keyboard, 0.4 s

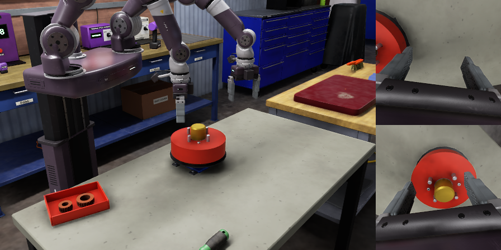R -30 466 1183, 0 100 0, -2 0 100, 94. L 215 448 1323, 0 100 -1, 95 0 32, 94. Base. Camera 668, 0 40 92, 100 1 0

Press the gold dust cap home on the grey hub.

R> a69 r16 s9
